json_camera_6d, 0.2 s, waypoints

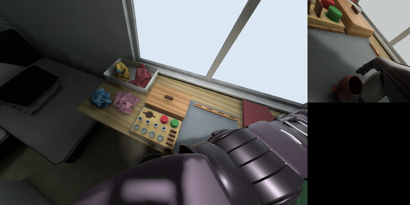R 374 284 661, 0 53 85, -7 -84 53, 69, tips 13 -3 104, 19 77 108, 5 81 105, -8 34 56, -18 33 51. Base. Head -21 57. Camera 1509, 0 -54 -84
{"arm": {"position": [0.374, 0.284, 0.661], "rotation": [-0.997, 0.061, -0.037, -0.072, -0.843, 0.533], "gripper": 0.069, "thumb": [0.013, -0.003, 0.104], "index": [0.019, 0.077, 0.108], "middle": [0.005, 0.081, 0.105], "ring": [-0.008, 0.034, 0.056], "little": [-0.018, 0.033, 0.051]}, "base": [0.000, 0.000, 0.000], "head": [-0.359, 1.001]}

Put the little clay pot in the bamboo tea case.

{"arm": {"position": [0.374, 0.287, 0.666], "rotation": [-0.997, 0.062, -0.036, -0.072, -0.843, 0.532], "gripper": 0.070, "thumb": [0.013, -0.004, 0.104], "index": [0.020, 0.082, 0.106], "middle": [0.005, 0.082, 0.105], "ring": [-0.008, 0.034, 0.055], "little": [-0.018, 0.033, 0.051]}, "base": [0.000, 0.000, 0.000], "head": [-0.357, 1.001]}
